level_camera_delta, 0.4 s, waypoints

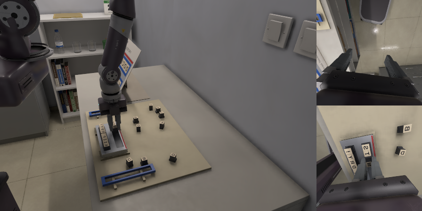R -160 504 685, -1 100 -1, 93 1 35, 17. L -555 350 865, 0 100 0, -100 0 -9, 94. Base. Camera 1381, 1 51 86, 100 -2 0

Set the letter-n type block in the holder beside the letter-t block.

R500509499500500500495 L500500500500500500500 B500500500
